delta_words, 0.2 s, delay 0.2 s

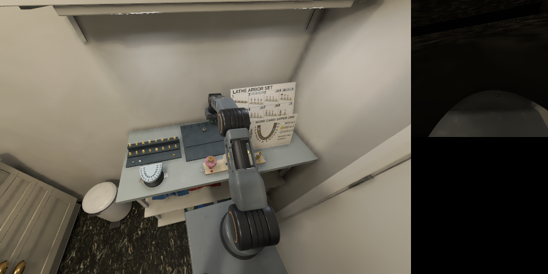R 45 622 711, -4 98 19, 97 0 24, 24. Base. Camera 664, 0 75 67, 100 0 0

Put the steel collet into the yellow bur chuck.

R down 5 tipaway 0 close 24
